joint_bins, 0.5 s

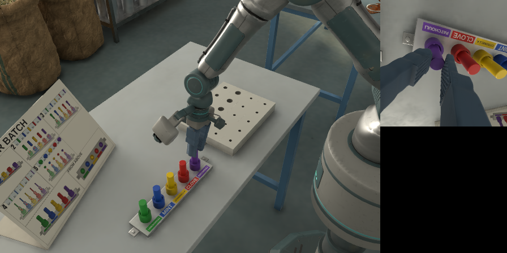R joints -11 38 111 23 27 6, 545 148 94, 6 19 -98, 25 95 20, 19. Torso joints 269. Base. Camera 220 849 929, 31 -66 -68, -92 -39 -4

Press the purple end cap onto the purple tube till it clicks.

128 124 128 125 131 131 29 128 128 128 128
